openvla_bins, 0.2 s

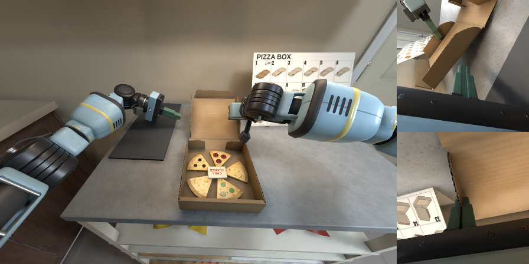R 157 -58 530, 1 6 100, -100 -3 2, 2. L -84 -65 558, 92 32 21, -38 71 59, 0. Base. Head 3 39. Camera 363, 0 -78 -63

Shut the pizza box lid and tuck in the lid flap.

127 127 116 155 129 127 0 134 128 132 128 128 128 1 128 128 128 128 128
